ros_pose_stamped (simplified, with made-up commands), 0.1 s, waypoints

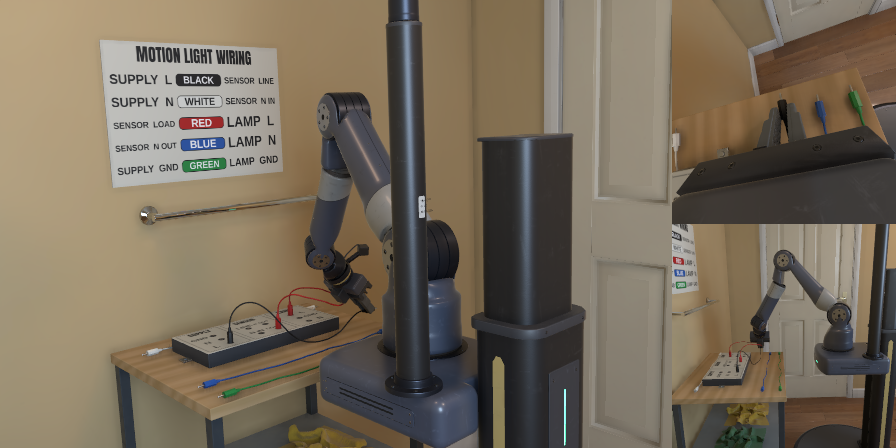R 465 -238 59, 3 -66 -75, -100 -2 -2, 12. Base. Camera -751 886 516, 75 -64 -15, -65 -76 -4
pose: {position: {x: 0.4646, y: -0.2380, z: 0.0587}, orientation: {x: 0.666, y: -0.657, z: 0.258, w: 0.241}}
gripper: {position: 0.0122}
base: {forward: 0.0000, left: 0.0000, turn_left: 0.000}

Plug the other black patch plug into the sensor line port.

pose: {position: {x: 0.4846, y: -0.2295, z: 0.1206}, orientation: {x: 0.677, y: -0.684, z: 0.219, w: 0.159}}
gripper: {position: 0.0000}
base: {forward: -0.0001, left: 0.0003, turn_left: 0.000}
